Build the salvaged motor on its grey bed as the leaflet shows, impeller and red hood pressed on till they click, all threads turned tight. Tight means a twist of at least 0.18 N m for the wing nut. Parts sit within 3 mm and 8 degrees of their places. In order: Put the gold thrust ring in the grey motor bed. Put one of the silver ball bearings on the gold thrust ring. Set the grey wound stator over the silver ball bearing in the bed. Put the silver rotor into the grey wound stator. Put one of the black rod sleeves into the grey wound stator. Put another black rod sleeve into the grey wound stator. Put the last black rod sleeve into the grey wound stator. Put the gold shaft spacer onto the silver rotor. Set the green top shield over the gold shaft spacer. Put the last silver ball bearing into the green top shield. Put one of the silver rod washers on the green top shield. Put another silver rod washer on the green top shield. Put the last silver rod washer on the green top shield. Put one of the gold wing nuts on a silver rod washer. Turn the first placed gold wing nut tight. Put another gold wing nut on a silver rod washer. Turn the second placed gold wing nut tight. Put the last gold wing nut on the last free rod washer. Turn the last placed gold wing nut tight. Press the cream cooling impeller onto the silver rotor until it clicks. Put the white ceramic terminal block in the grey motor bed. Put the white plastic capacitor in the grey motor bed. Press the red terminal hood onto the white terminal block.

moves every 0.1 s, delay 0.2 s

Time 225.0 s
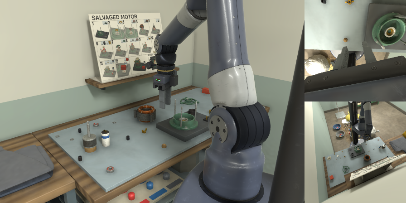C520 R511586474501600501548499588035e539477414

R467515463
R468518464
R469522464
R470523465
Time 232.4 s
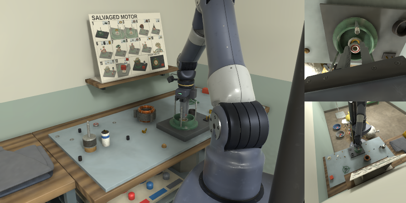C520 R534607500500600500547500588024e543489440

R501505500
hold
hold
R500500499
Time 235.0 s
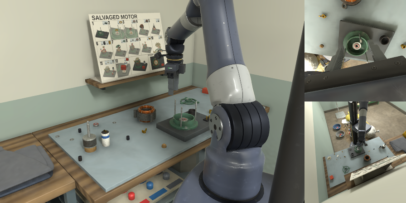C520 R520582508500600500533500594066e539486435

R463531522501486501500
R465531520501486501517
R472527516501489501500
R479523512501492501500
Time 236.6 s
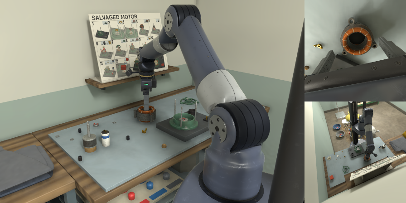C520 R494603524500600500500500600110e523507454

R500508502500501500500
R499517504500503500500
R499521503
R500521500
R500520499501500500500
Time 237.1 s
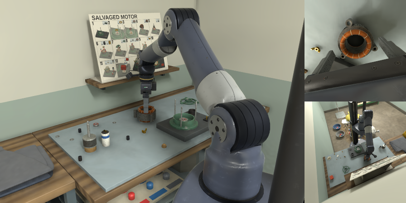C520 R493608525500600500502500600110e523510456

R501518499
R501510499
hold
hold
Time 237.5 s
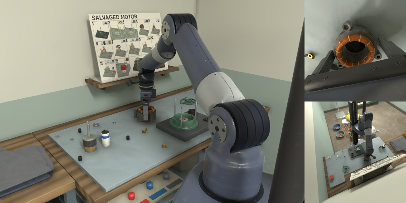C520 R493616525500600501502499600110e522514458

R500499499500500500460
R500499499500500500460
R500499499500500500460
R501499499500500500460
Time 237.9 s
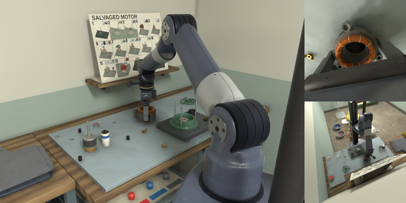C520 R493616525500600501502499600100e521514458

R501499499500500500490
R501499499500500500490
R501499499500500500490
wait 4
R502482498500501500500
R505464496500504500500
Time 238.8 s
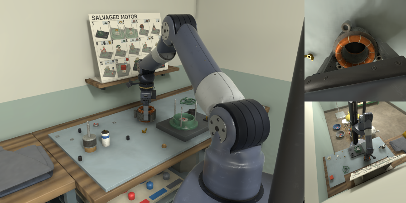C520 R493616525500600501502499600092e521514458

R513448493501509501500
R521441488501514500500
R526443484500518500500
R526446483500519500500
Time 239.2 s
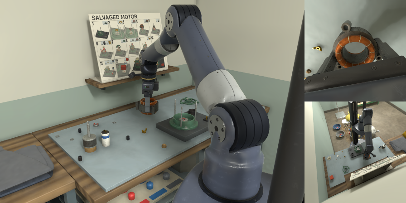C520 R497603523500600500512500599092e524507454

R527450483500519500500
R529451482501519500500
R534465479500520500500
R540481475500521500500
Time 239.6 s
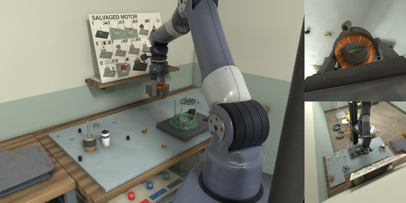C520 R509583515500600500540500592092e532493443

R544498473500521500500
R543507472500519500500
R534513478500514500500
R522512486500509500500
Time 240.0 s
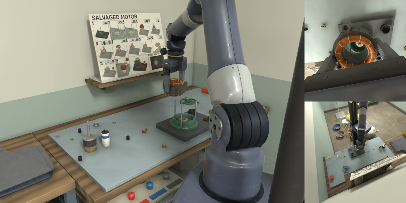C520 R526579505500600501566499575092e541484431

R511506493500505500500
hold
hold
hold
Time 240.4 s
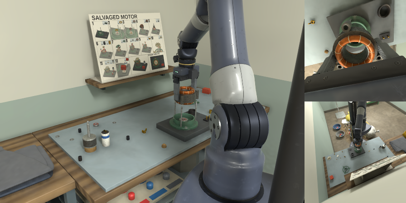C520 R535585500500600501575500567092e545482428

hold
hold
R500499498
R500503498
R500503498500501499500
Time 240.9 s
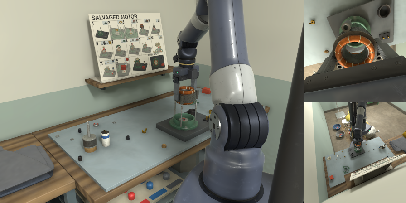C520 R535585500500600501574499567092e545482428

R500500499
R500500499500500500500
R501500499
R501499499
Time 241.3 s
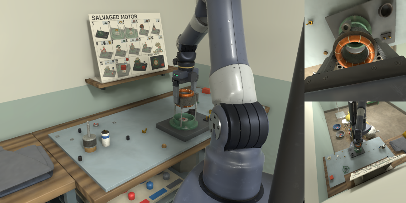C520 R534588499501600501575499566092e545483430

hold
hold
hold
R500505499
R500515499
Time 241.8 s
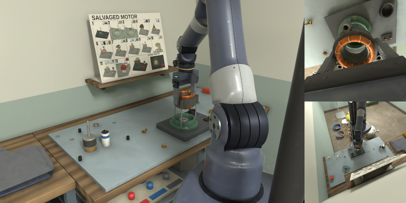C520 R535590499501600500575499566092e545483431

R501521498
R501520499
R501519499
R500515499
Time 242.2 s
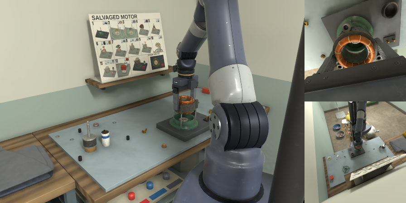C520 R534597499501600500575499566092e544485434

R500506498
R500498498
hold
hold
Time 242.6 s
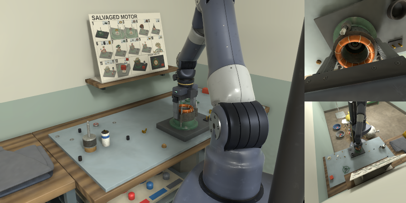C520 R535605500501600500575499566092e543488439

R500499499500500500512
hold
hold
hold
hold
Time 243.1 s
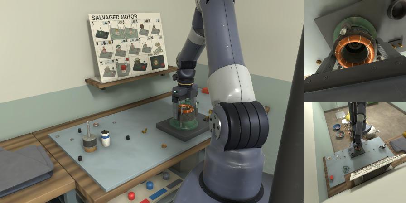C520 R534605500501600500575499567101e543488439

hold
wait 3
R500501500
hold
hold
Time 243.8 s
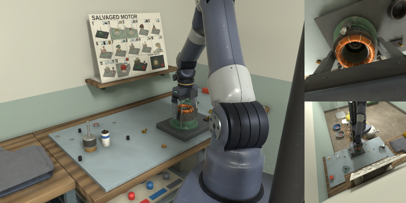C520 R535605499501600500575499567104e543488439

R500499499
hold
R500490499
R500475500
R500460499
R499451499
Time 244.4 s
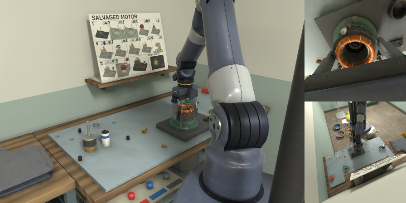C520 R534604499501600500575499567104e543488438

R487458494500500500491
R468478484
R454494478500500500482
R451501476
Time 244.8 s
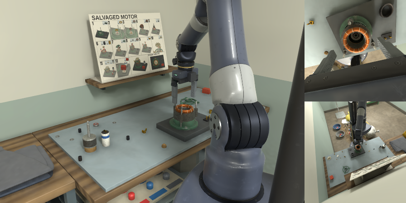C520 R532586498501600501575499566104e544482429

R451501476500500500491
R450501476
R450502476499500501492
R451502476
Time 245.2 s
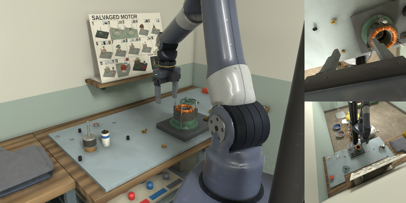C520 R512585489501600501575498566077e537480423

R452501477500500500491
R451501477
R451501476500500501491
R452502477
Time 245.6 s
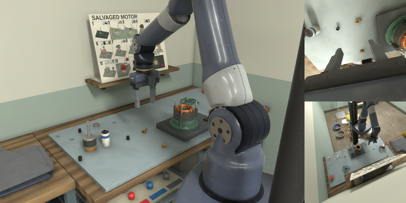C520 R491586479501600501575499566061e529481420

R452502477499500501492
R451501476
R451501476500500500491
R451501477
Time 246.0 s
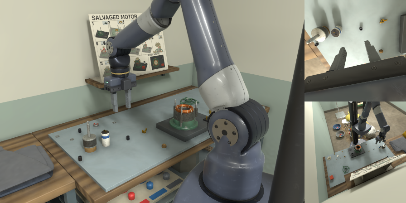C520 R469586469501600501575499566044e519483418

R457503479500499501495
R465505483
R477505489
R491503495
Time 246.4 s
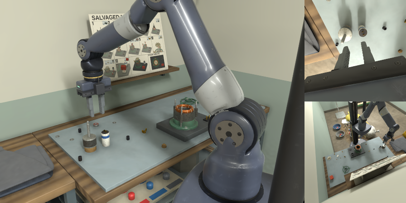C520 R448587459501600501575499566030e508488417

R499500499
hold
hold
hold
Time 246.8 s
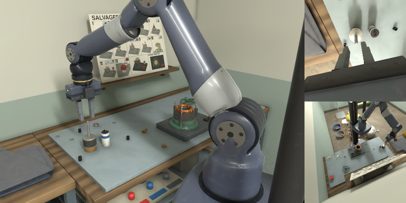C520 R442589456500600501575499567030e504490416

hold
R502499501
hold
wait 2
R501509503
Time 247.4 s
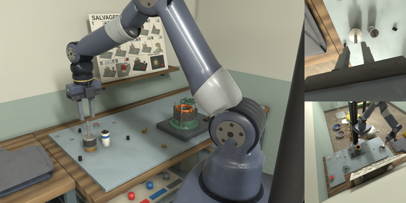C520 R442589456500600501574499567030e505490417

R501518505500501500500
R501523504
R501523502
R501522500
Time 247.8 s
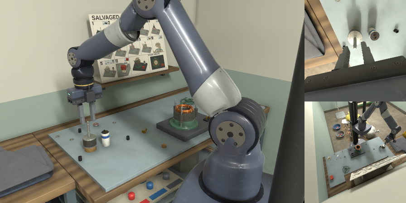C520 R442594458500600501575499566030e503492418

R501519500
R501512499
hold
hold
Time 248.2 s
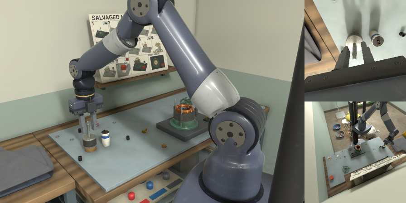C520 R442603458500600501575499566030e500496420

R501499500500500500470
hold
hold
hold
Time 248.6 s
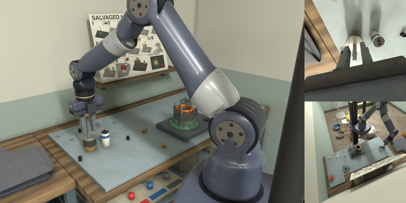C520 R442604458500600501575499566021e499496421

hold
hold
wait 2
R501483500
R502466501
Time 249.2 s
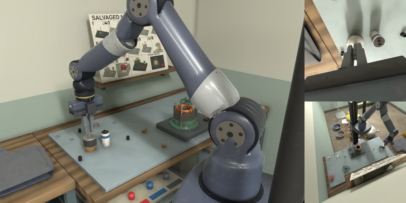C520 R442604458500600501575499566009e499496421

R503452501
R507449503
R521460510
R537475517
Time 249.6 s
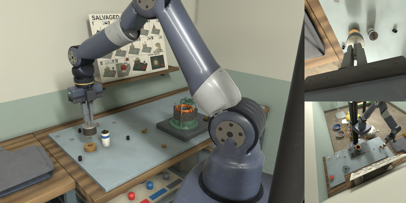C520 R443589458501600501575499566009e503492418

R547482521
R547483521
R546483521
R546484521
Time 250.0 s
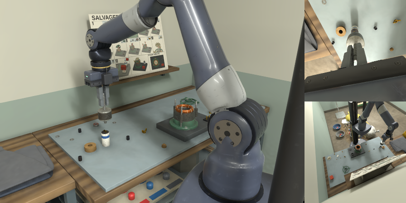C520 R459579466500600501575499566009e515484416

R547484521
R547484520500500500500
R547483520
R547483521
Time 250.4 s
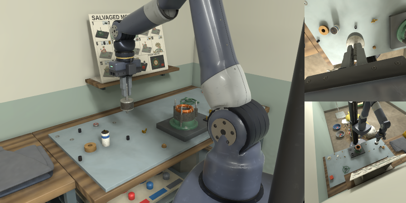C520 R479573475500600501575499566009e526480416

R546484521
R546485521
R547486521
R548489521
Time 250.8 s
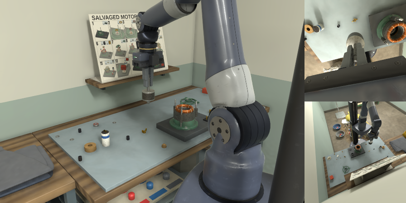C520 R499567484500600500575500566009e535477415

R547498521
R546507521
R546512521
R543513519
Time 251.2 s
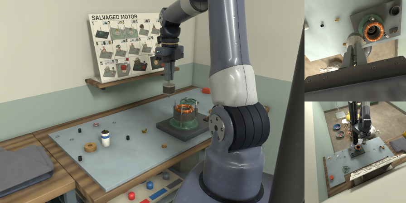C520 R519565493500600500575500566009e542477416

R528518512
R512522505
R502515501
R500504500
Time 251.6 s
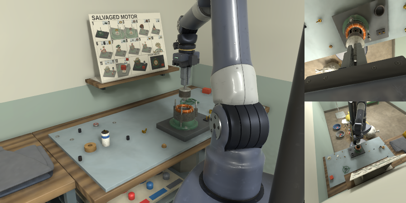C520 R534573500500600500575500566009e546479423

hold
R500498499
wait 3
R499498498
hold
hold
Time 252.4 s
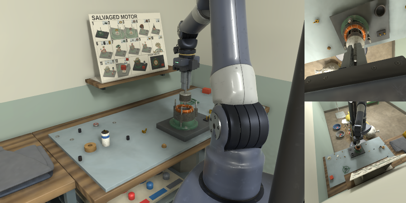C520 R535576500501600500575499566009e546480425

hold
R500504499
R500511499
R500517499
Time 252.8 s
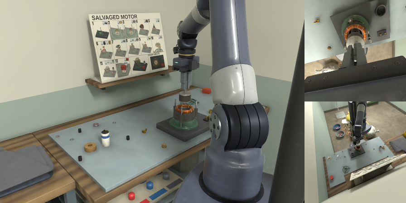C520 R534576499501600500575499566009e545480425

R500519499
R500522499
R501522499
R501517499
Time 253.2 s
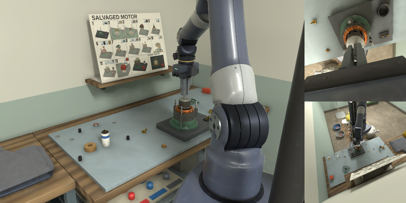C520 R534583499501600500575499566009e545482428

R500510499
R500508499
R500507499
R500503499
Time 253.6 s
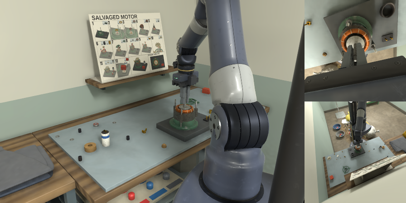C520 R534592500501600500575499566009e544484432

hold
hold
R501498499
R501500499500500501512
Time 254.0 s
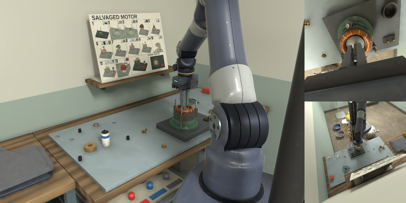C520 R534594500500600501575499566009e544484433

hold
hold
hold
hold
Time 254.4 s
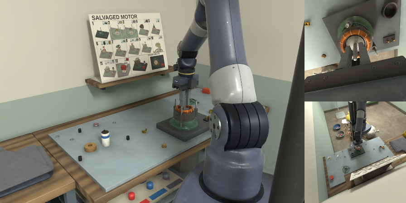C520 R534594499499600501575500566021e544484433

hold
R500484499
R500467499
R499455499
R495456497
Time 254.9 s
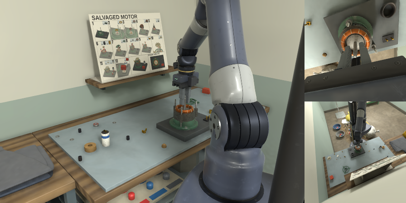C520 R534590499500600501575500566021e545484432

R480476488
R465500478
R458514473
R459516473500500500503
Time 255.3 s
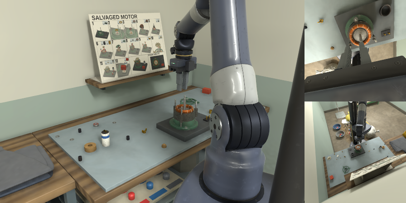C520 R528576496500600501575500566021e544479423

R458516473
R458516473499500500500
R459516473
R459517473
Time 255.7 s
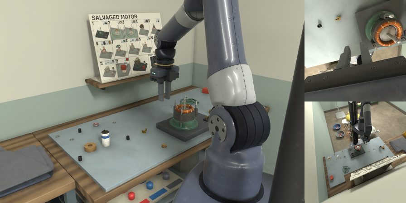C520 R510583485500600501575499566024e538479419

R459517473
R458516474
R459515474
R459516474500500501503
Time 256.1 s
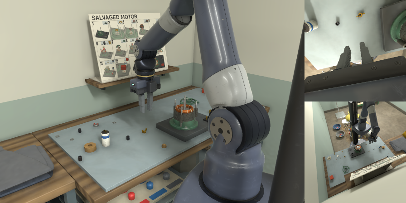C520 R492591473501600501575499566024e530480419

R459516473
R459516474
R459516474
R458516474
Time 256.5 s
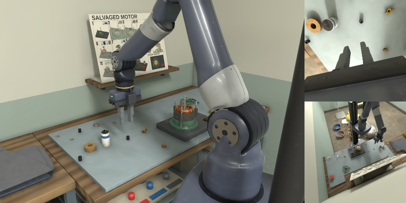C520 R474598462500600501575499566027e520483418

R459516474
R460516474500500500503
R459516474
R461516475
